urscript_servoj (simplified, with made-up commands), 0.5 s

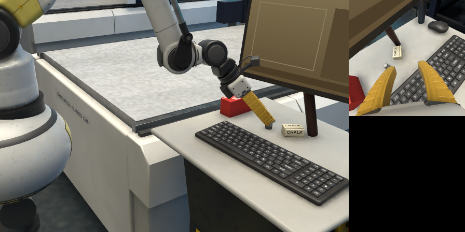R joints 17 52 157 -11 49 17, 688 -238 86, 58 -33 -74, -49 -87 0, 64. Torso joints 237. Camera -117 -939 553, 51 75 -41, 83 -56 1
servoj([0.2932, 0.9143, 2.7473, -0.1941, 0.8601, 0.2900])
rq_move(108)
set_torso([0.237])

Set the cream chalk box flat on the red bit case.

servoj([0.2090, 1.0980, 2.6935, -0.4065, 0.7915, 0.5536])
rq_move(109)
